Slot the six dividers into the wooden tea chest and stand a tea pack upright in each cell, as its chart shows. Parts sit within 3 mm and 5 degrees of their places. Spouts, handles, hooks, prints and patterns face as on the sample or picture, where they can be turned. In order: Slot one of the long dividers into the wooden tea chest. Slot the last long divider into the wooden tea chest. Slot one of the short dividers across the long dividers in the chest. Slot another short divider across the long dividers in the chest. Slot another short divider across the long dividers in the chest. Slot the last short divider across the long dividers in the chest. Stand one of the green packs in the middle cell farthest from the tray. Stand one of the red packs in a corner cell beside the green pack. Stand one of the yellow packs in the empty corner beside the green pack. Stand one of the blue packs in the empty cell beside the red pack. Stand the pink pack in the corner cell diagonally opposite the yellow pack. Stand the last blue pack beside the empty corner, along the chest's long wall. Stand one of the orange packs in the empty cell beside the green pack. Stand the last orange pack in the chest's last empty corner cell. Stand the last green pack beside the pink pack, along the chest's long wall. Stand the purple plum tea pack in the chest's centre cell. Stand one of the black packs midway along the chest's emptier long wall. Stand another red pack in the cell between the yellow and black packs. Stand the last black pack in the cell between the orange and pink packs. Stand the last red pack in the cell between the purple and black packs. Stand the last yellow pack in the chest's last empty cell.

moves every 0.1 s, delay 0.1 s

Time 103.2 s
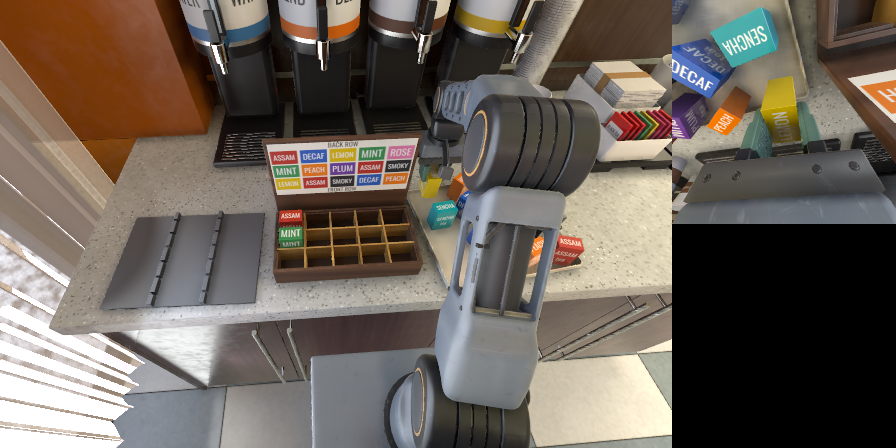C553 R559633388500600500400500495032e548552310 E496553

R508474478
R512480462
R510486447
R501491440500499500500
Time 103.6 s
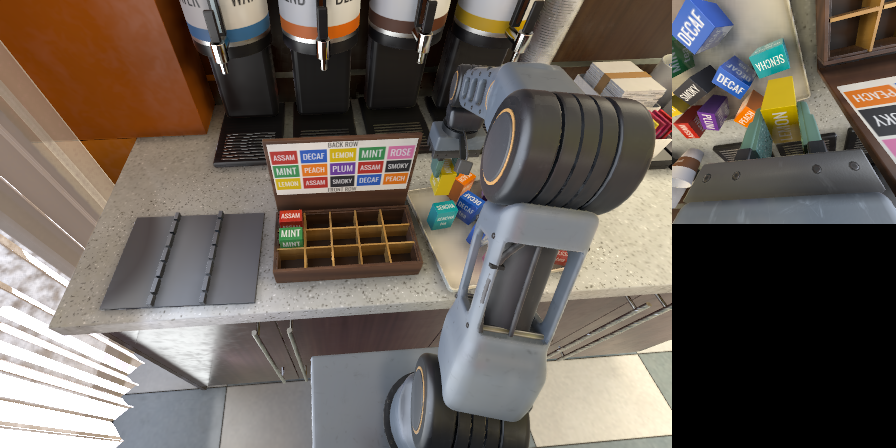C553 R563625374500600501400500495032e547544297 E496553

R484496443500493500500
R468499449500485500500
R453501462499473500500
R443501472499464500500
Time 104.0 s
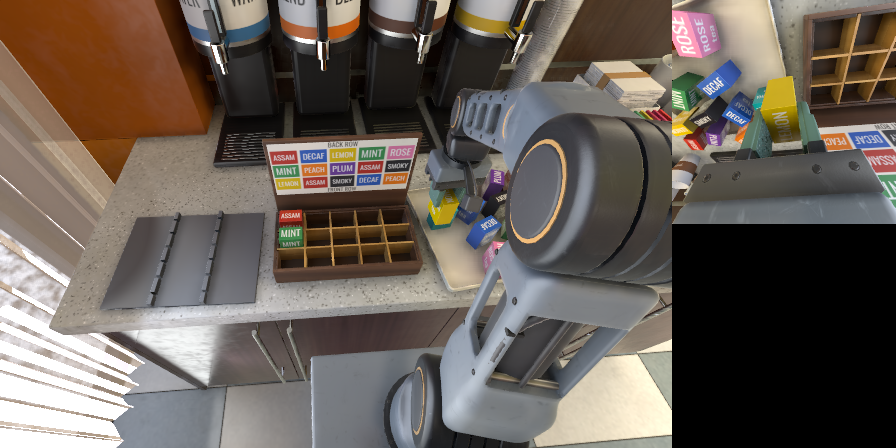C553 R548624353500600501405500468032e542537277 E496553

R437501481499460500500
R435501486499462500500
R434501491499464500500
R433500492499464500500
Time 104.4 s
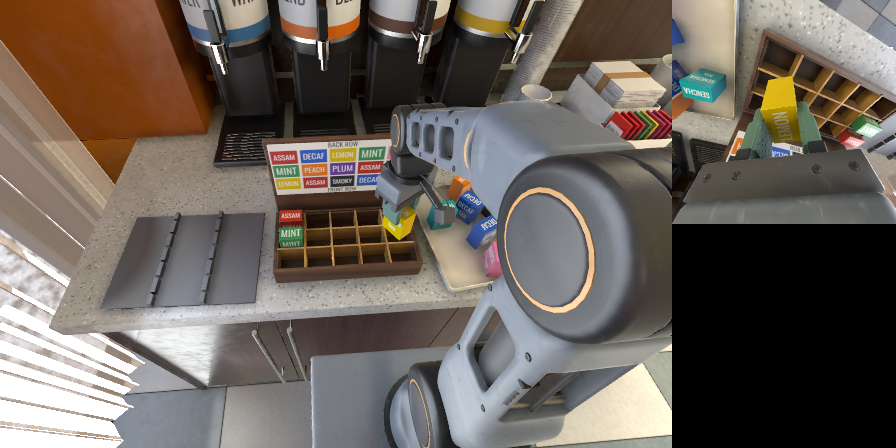C553 R525624347501600500430501429032e539536272 E496553

R433500493500465501500
R433500493500465501500
R433501491500464501500
R435502489499465501500
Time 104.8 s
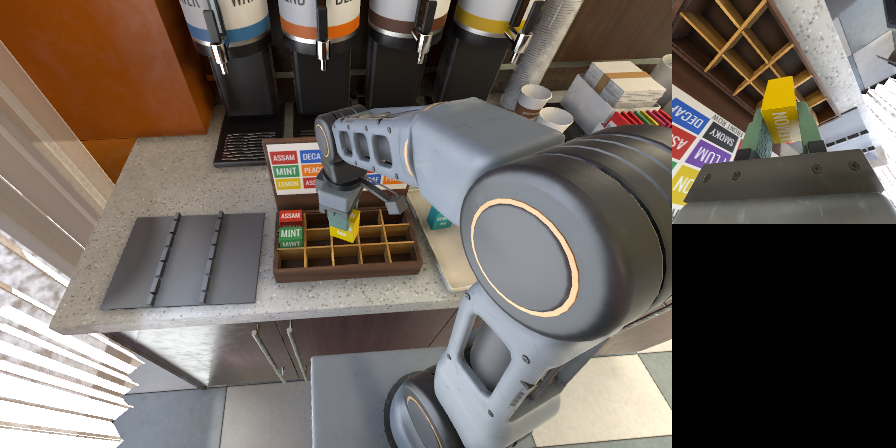C553 R498624344501600501473501404032e534537276 E496553

R441506486499471501500
R449509485500478501500
R466512488500487501500
R482513493
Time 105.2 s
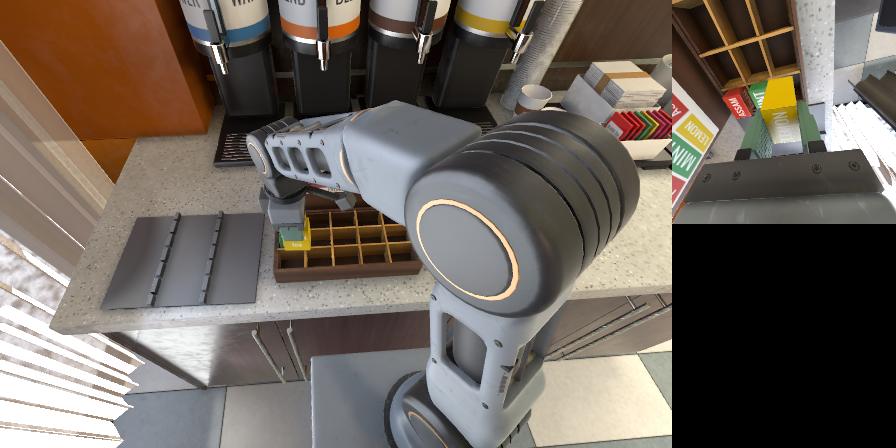C553 R478628338500600500505500400032e527539280 E496553

R493509497500499500500
R497504499
hold
hold
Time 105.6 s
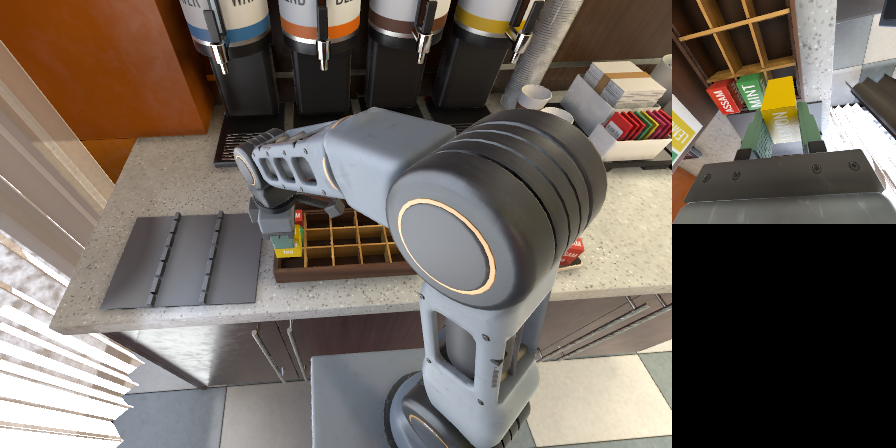C553 R476630338500600500505500400032e525540281 E496553

R500507500500499501500
R500516500
R500525500
R500529500
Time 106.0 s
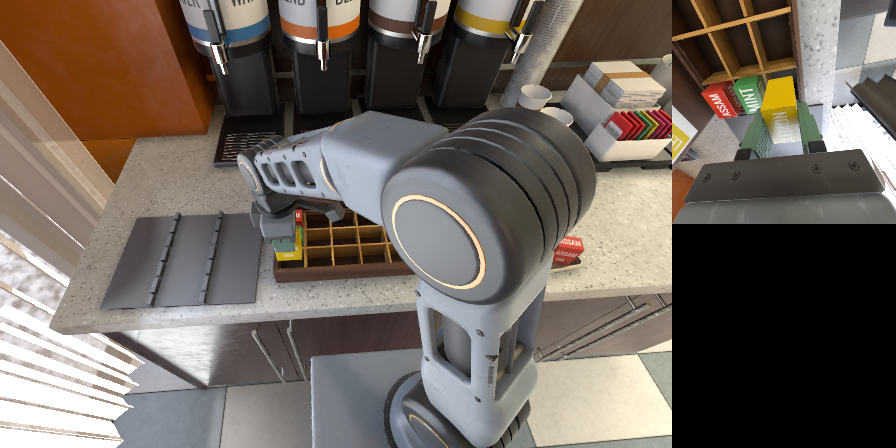C553 R476637338499600500506500400032e523540283 E496553

R500530500
R500528500
R500521500
R500515500500500500506
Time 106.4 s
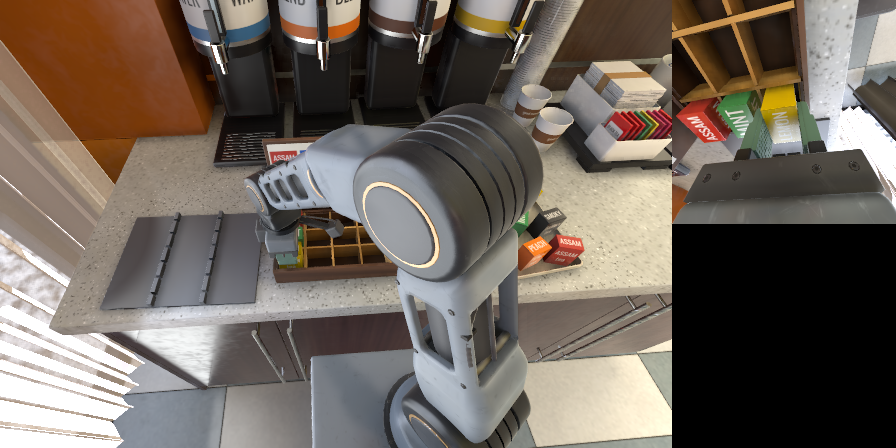C553 R476647338500600500506500400032e519543288 E496553

R500507500
hold
hold
hold
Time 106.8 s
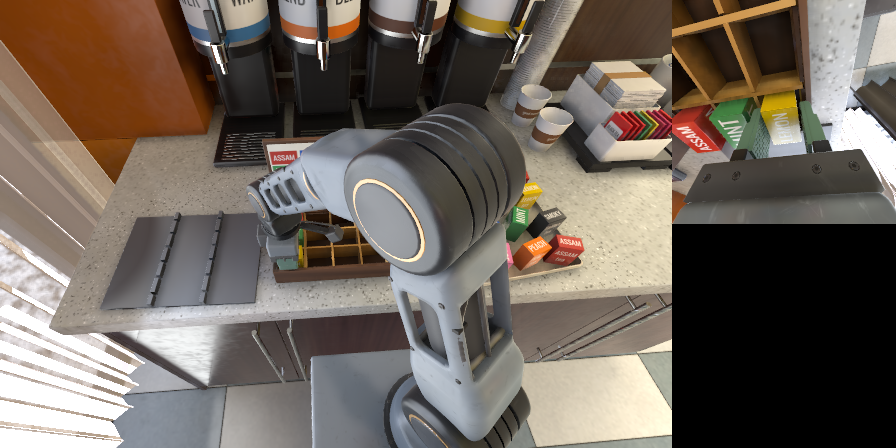C553 R476649338500600500506500400038e518544289 E496553

hold
hold
R500493500
R501484500500500500505
R507475502
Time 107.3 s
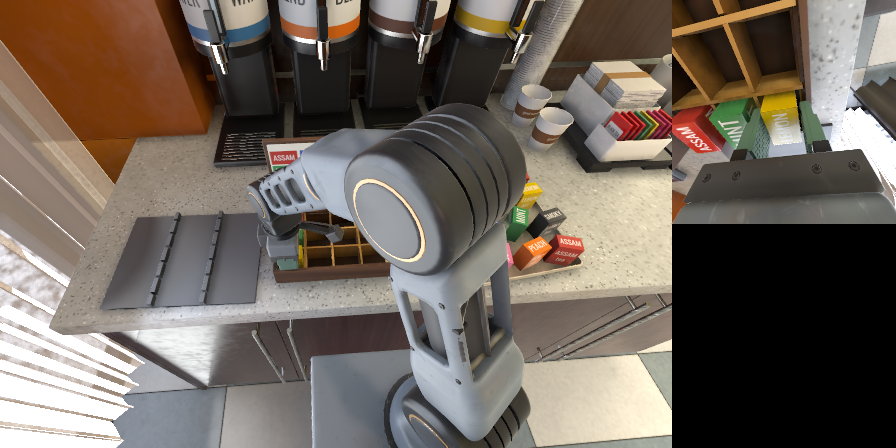C553 R476646338500600500506500400038e520543287 E496553

R516472505
R533477511
R550485515
R561492517500501500500
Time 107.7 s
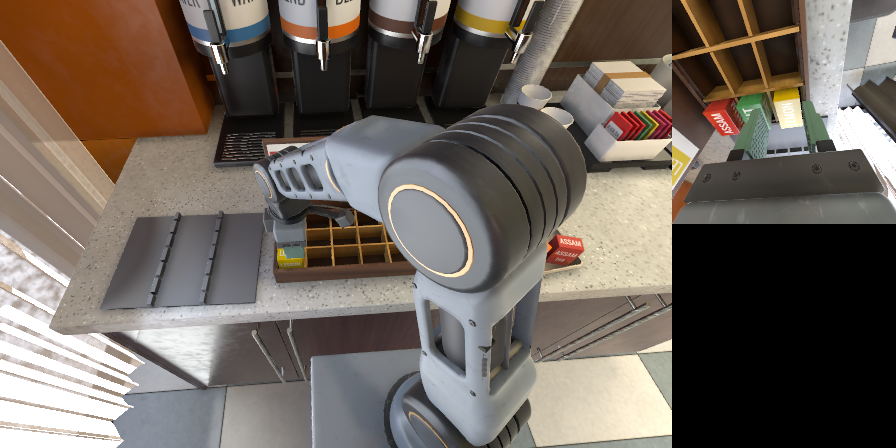C553 R486637341499600500506500400043e528539283 E496553

R564497516500504500500
R566500515500512500500
R568500515500521499500
R567500515500527499500
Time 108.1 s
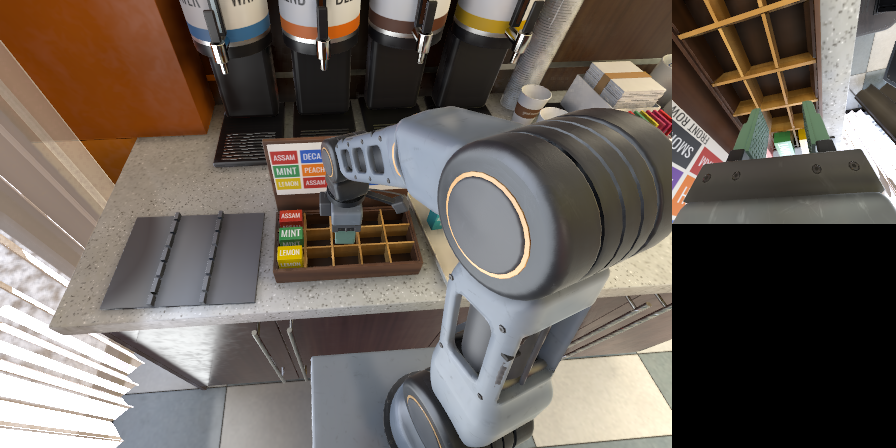C553 R512636347498600500495500400043e536538280 E496553

R567500516500530499500
R567501517500531499500
R567501518500532499500
R566500520500532499500
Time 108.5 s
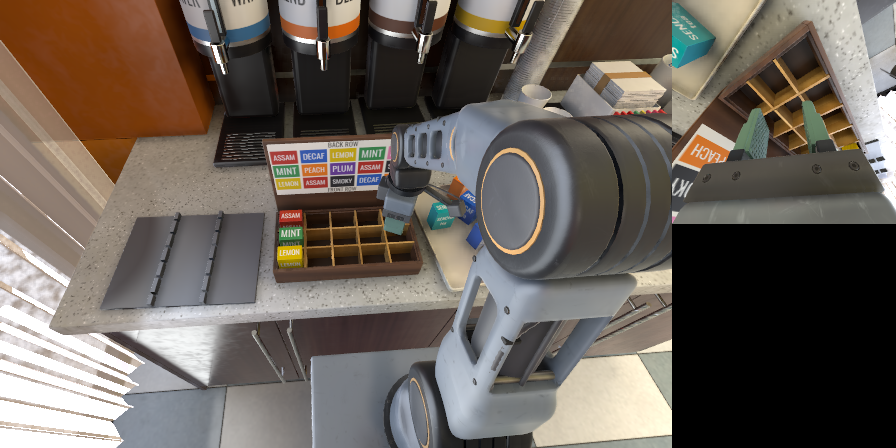C553 R540636354499600500454500411043e541539284 E496553

R566500523500531498500
R563500528500522498500
R560501532500513499500
R554504535
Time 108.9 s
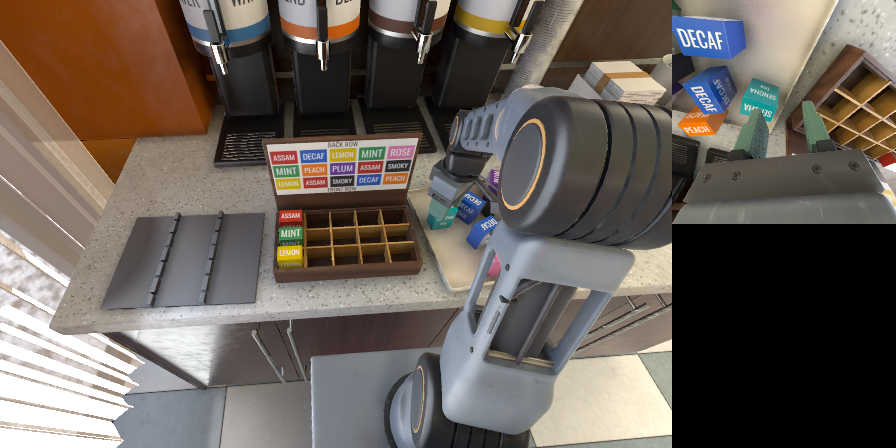C553 R566636364500600500426500433043e550543295 E496553

R544507534
R529510526
R515511516
R505508507
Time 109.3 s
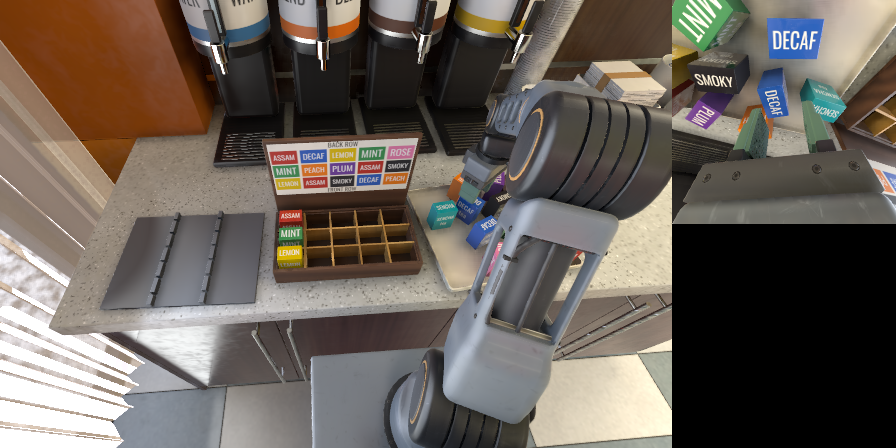C553 R582639375500600500424500435043e556550305 E496553

hold
hold
hold
R500508501
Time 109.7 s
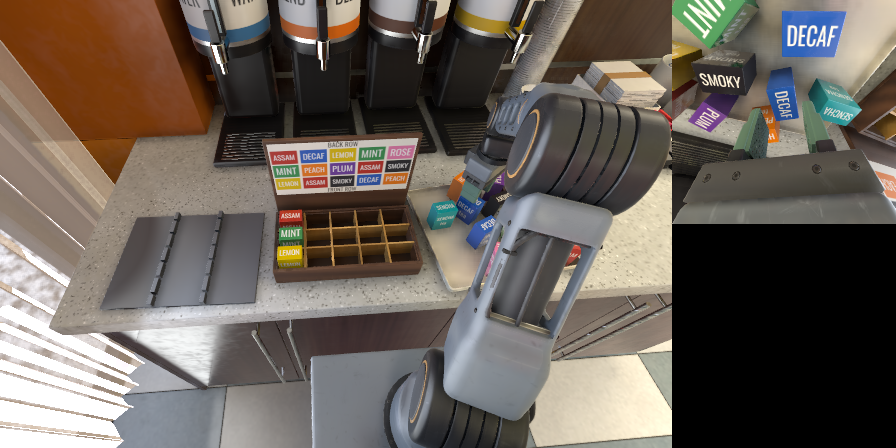C553 R583640377500600500424500435043e557550306 E496553

R501516501
R501522500
R500521500500500500487
R500514500
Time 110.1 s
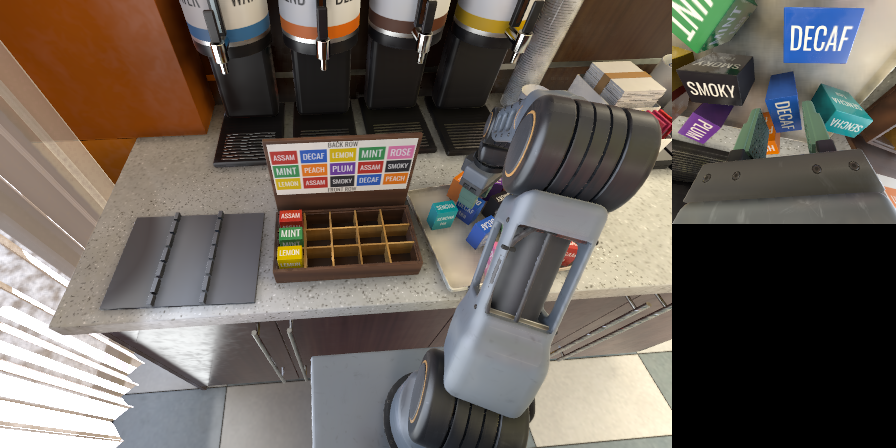C553 R583649377500600500424500435043e558553309 E496553

R500508500
hold
hold
hold
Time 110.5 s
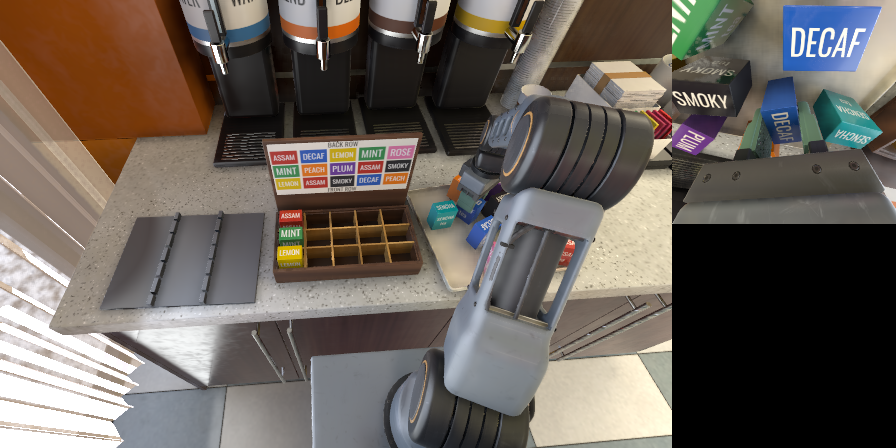C553 R583650377500600500424500435032e558554309 E496553

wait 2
R500493500
R500484500
R500471500
R499461499
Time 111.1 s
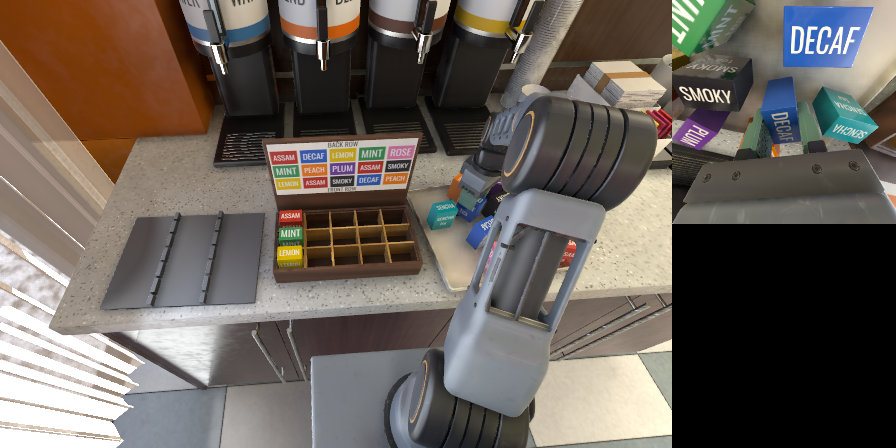C553 R583643377500600500424500435032e557552307 E496553

R498457497500501500500
R494461494500503500500
R483470485500510500500
R470479475500518500500
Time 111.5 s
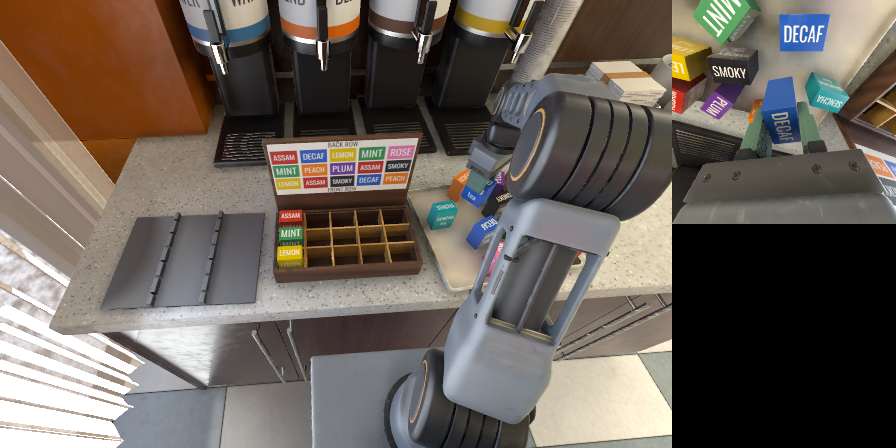C553 R581629375500600501422501438032e553546299 E496553

R457488469500529500500
R449495468500538501500
R443500470500543501500
R441500473500542501500
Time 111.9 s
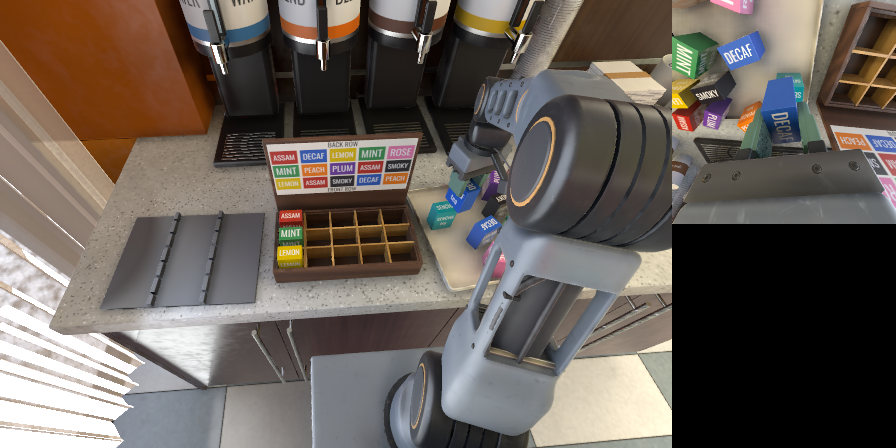C553 R563624362500600501403501477032e545539285 E496553

R438501476499542501500
R437501480499542501500
R437501485500542501500
R436500489500542501500
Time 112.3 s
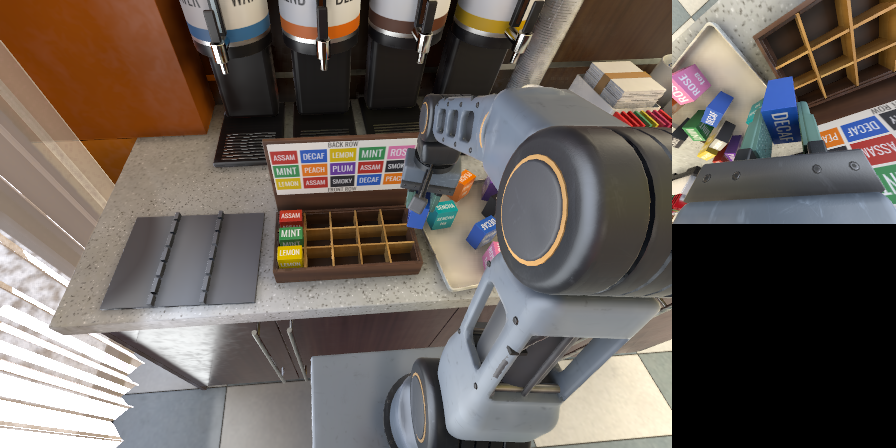C553 R534625353500600501410500543032e540537276 E496553

R435500494500544501500
R435501500499545501500
R438501508499546501500
R443501516500545501500
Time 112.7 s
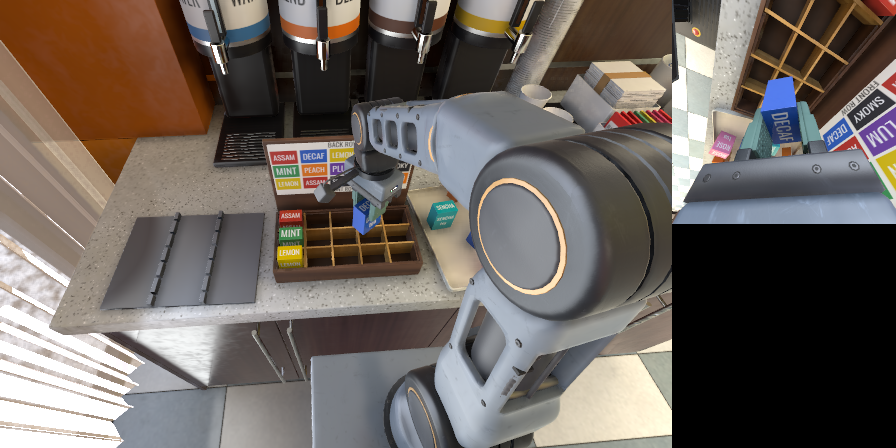C553 R511625351500600500446500584032e535538280 E496553

R451505524500538501500
R461510529500527501500
R476514524500515501500
R489514514
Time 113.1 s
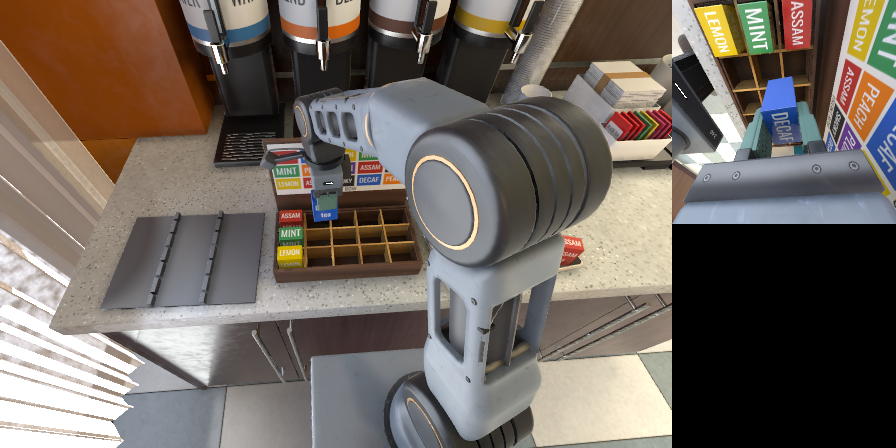C553 R493627361500600500491500600032e527543292 E496553

R497509506
R499504503501500500500
hold
hold
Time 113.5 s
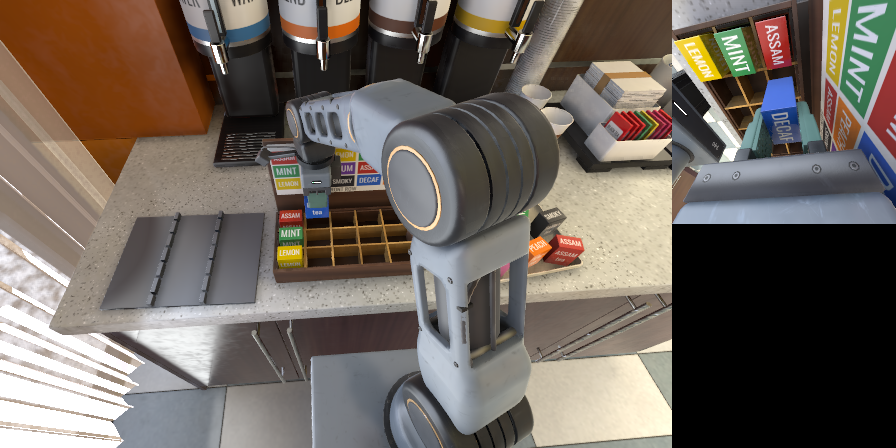C553 R491630363500600501493499600032e525544294 E496553

R500507500
R500515500500501499500
R500524500
R500530500
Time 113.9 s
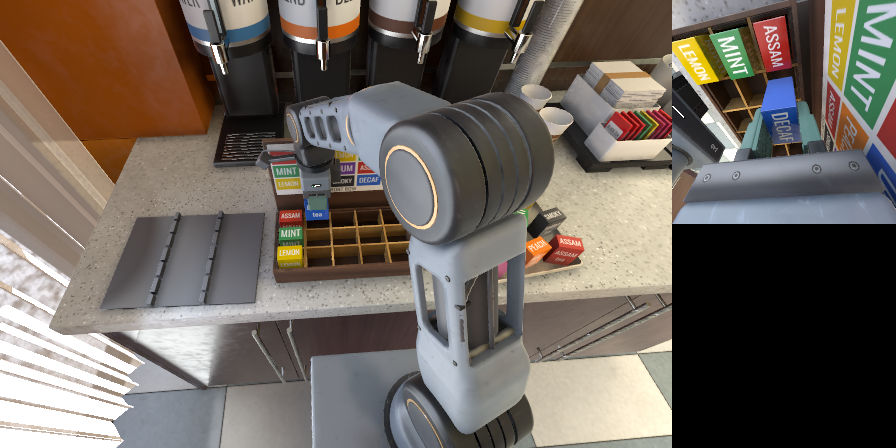C553 R491636363501600501494499600032e524545296 E496553

R500532500
R500528501501500499500
R500521500
R500514500500500500506
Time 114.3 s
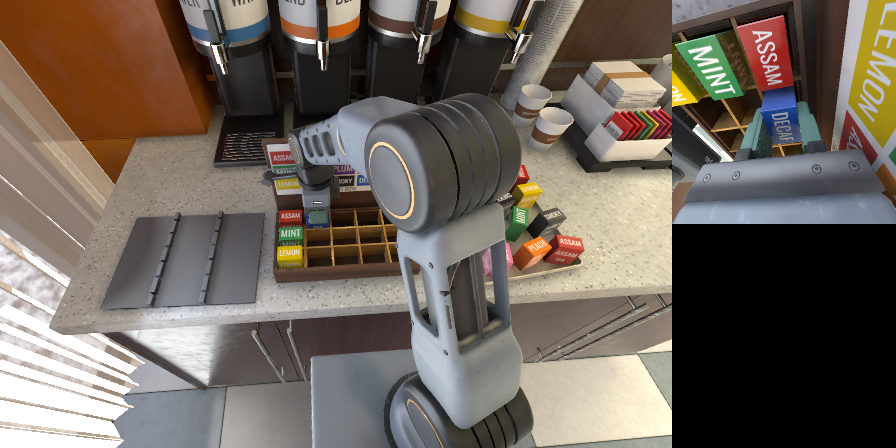C553 R491647363502600501494499600032e522548301 E496553

R500507500
hold
hold
R500502500
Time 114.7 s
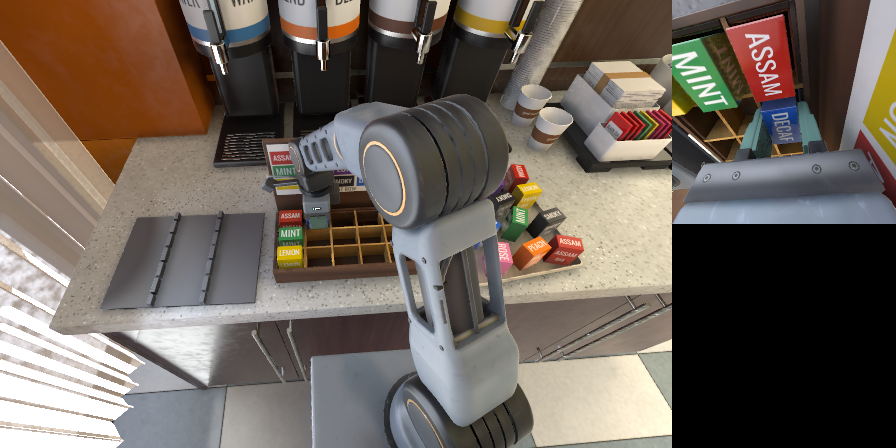C553 R491649363501600501494499600038e521549302 E496553

hold
hold
hold
R500493500
R501484500500500500505
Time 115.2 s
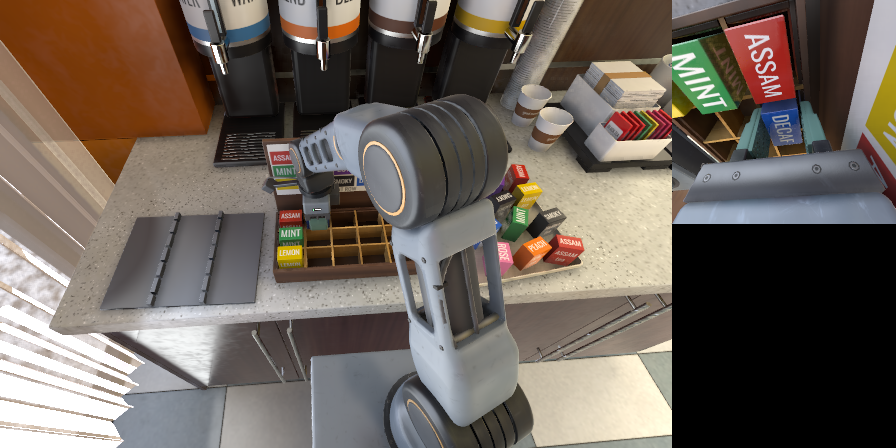C553 R491649363501600501494499600038e522549301 E496553

R507475498500498500500
R517472496500495500500
R534477492500487500500
R550484487499477500500
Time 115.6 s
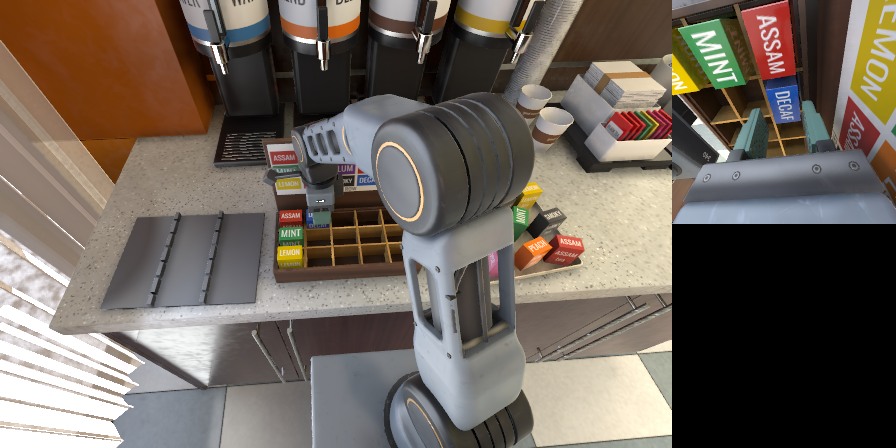C553 R496639362501600502489498599043e527544294 E496553

R561492484499468499500
R566497483499462499500
R567500483499460500500
R567500484499459500500
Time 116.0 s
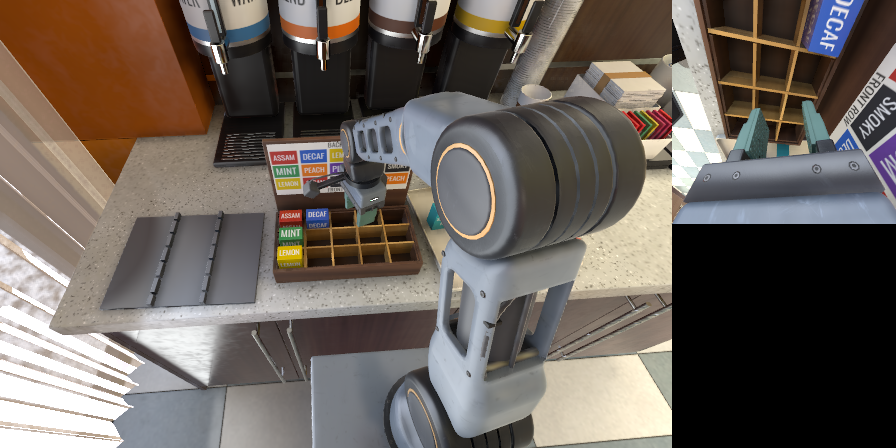C553 R525636355500600501439499580043e537539285 E496553

R567500484499459499500
R567501483500459499500
R566501483500462500500
R566501483499467500500
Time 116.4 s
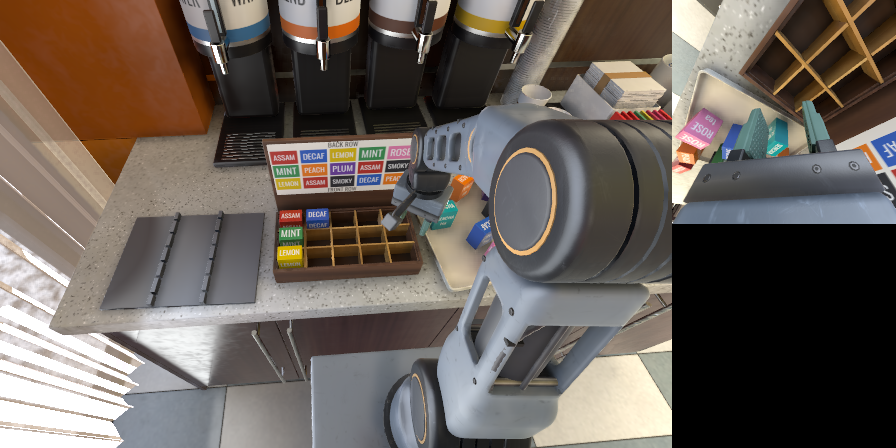C553 R549636349500600501408499540043e543537279 E496553

R566500484499478499500
R566501484500488499500
R562503485500495499500
R555506487
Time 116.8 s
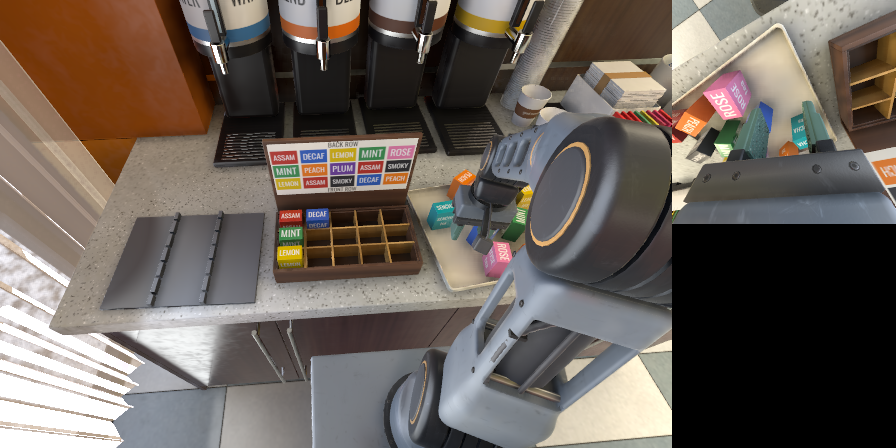C553 R575636342499600501401499513043e548538279 E496553

R538509491
R521511495
R509508499
hold
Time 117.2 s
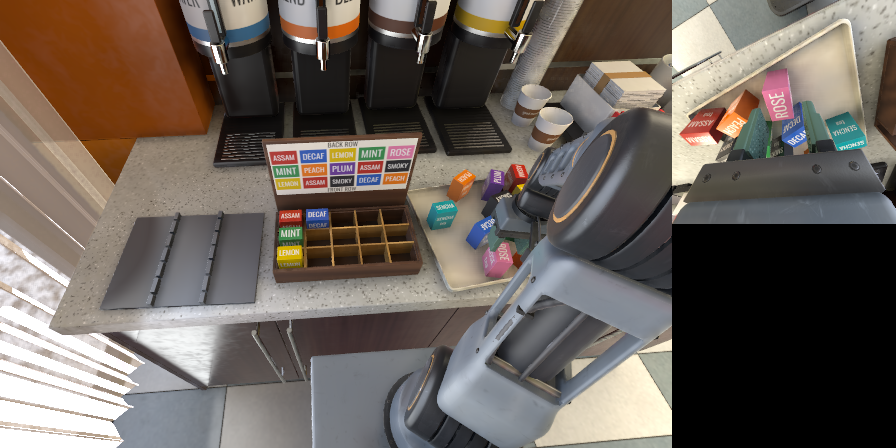C553 R589640339500600501401500513043e553539281 E496553

R501500500
hold
R500501500
R500508501
R501515501
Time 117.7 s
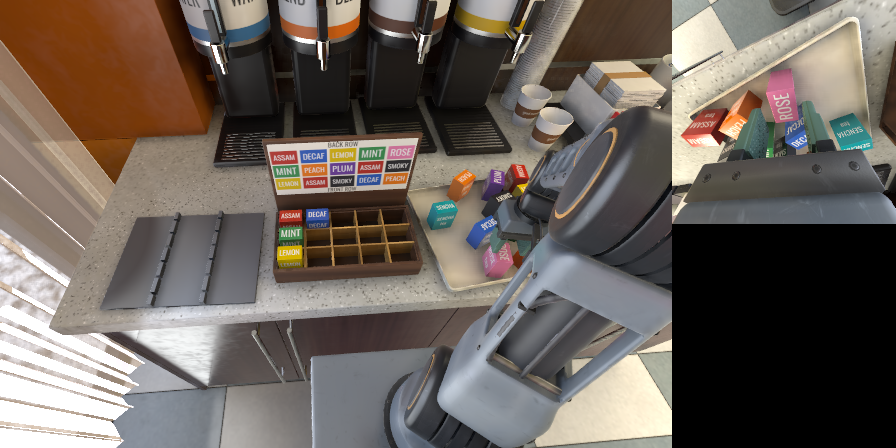C553 R590641339500600501401500513043e553539282 E496553

R501520501
R500520501500500500487
R500514500
R500508500
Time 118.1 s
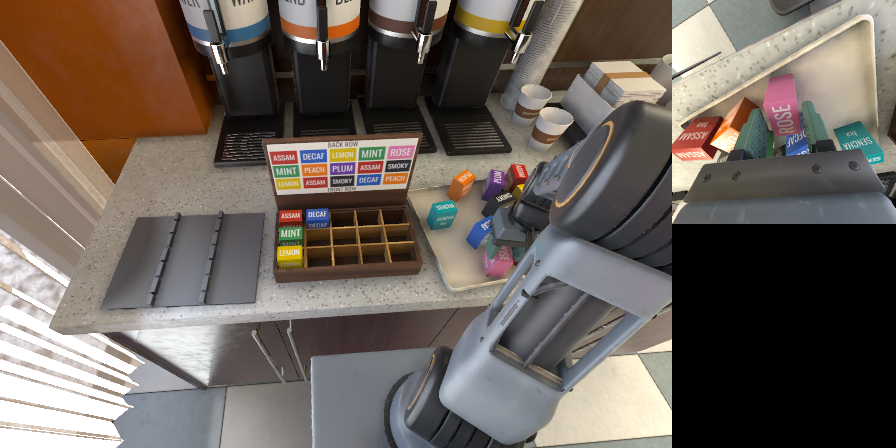C553 R590648339500600500401500513043e556541287 E496553

hold
hold
hold
hold
R500495500
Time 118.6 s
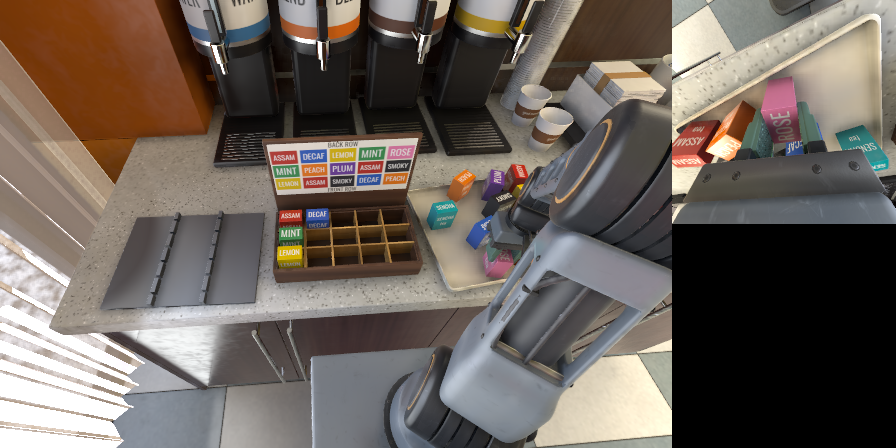C553 R590649339500600500401500513032e556541287 E496553

R500486500
R500472500
R499462500
R498458501
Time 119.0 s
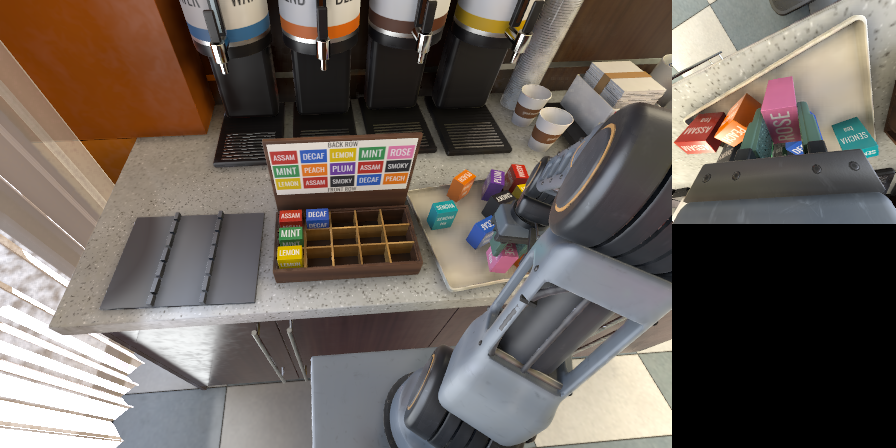C553 R590637339500600501401500513032e553539281 E496553

R494461503500497500500
R482470509500487500500
R469478515500476500500
R461487520499465500500
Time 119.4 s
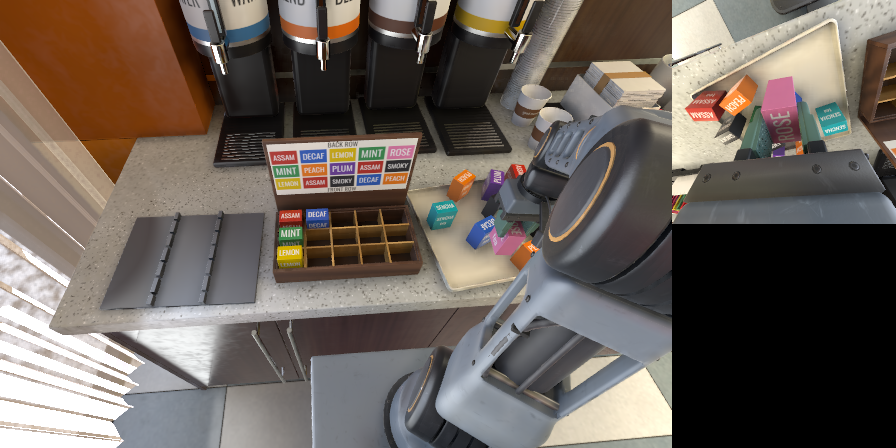C553 R583626343500600501400501495032e547537275 E496553

R459494521499458500500
R458499521500454500500
R458500521500454501500
R457500521500454501500
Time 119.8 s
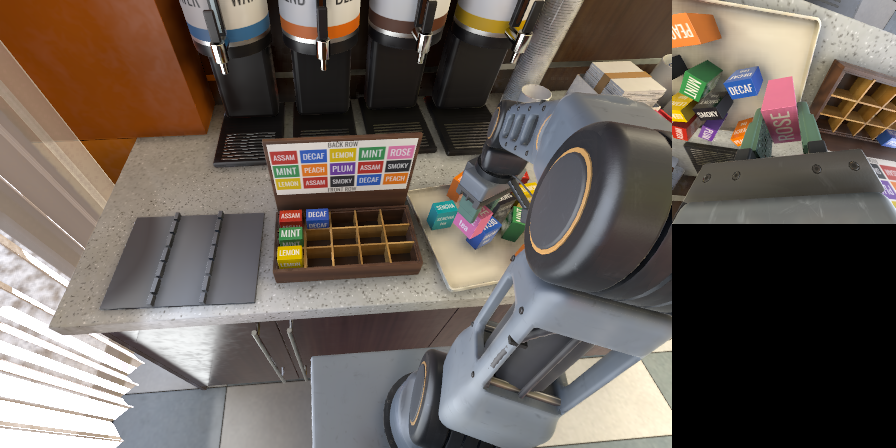C553 R565624351501600500422501438032e545537278 E496553

R457501521500454501500
R457501521500454500500
R458502521500456500500
R459505521500462501500
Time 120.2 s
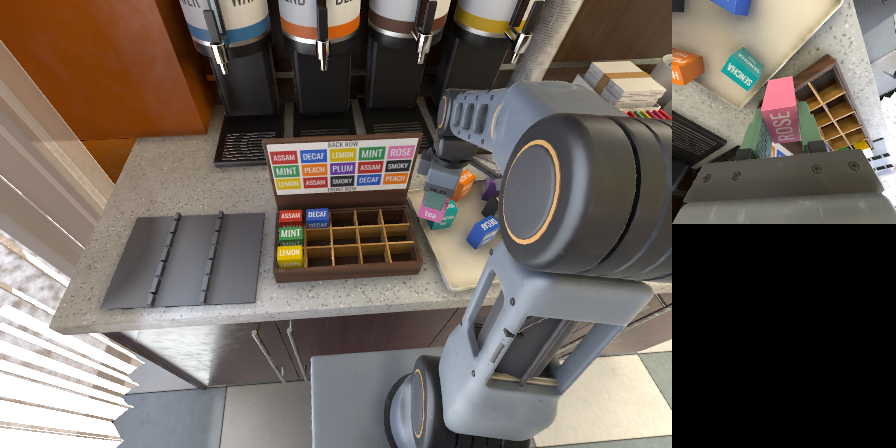C553 R545625361501600500483500401032e542539283 E496553

R462509519500470501500
R474513513500482501500
R487513507
R496508502501499500500
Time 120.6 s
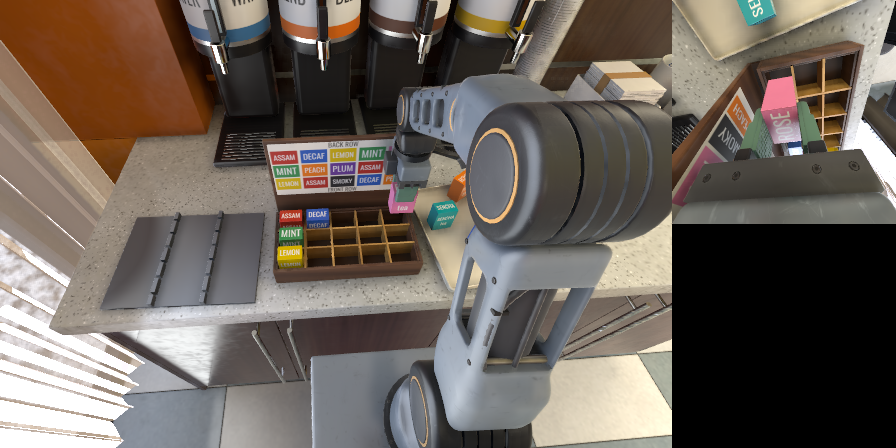C553 R536630366500600500506500400032e539541290 E496553

R499503500
hold
hold
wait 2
R500507501500500501500
